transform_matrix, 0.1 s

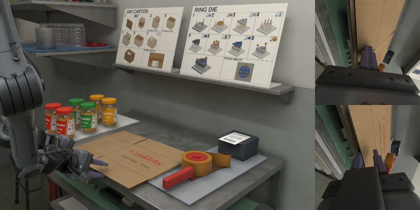R 397 -107 31, 88 6 -47, 47 4 88, 30. L 406 33 25, 84 -9 -54, 53 -5 84, 0. Base. Camera -104 -958 525, 64 72 -26, 75 -66 1
right matrix: -0.073 0.472 0.878 0.397 0.997 0.035 0.064 -0.107 -0.001 0.881 -0.474 0.031; gripper: 0.030
left matrix: 0.098 0.534 0.840 0.406 0.995 -0.047 -0.086 0.033 -0.006 0.844 -0.536 0.025; gripper: 0.000
base: 0.000 0.000 0.000

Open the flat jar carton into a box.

right matrix: -0.074 0.468 0.881 0.399 0.997 0.035 0.066 -0.107 0.000 0.883 -0.469 0.047
left matrix: 0.104 0.558 0.823 0.398 0.995 -0.057 -0.087 0.033 -0.002 0.828 -0.561 0.017
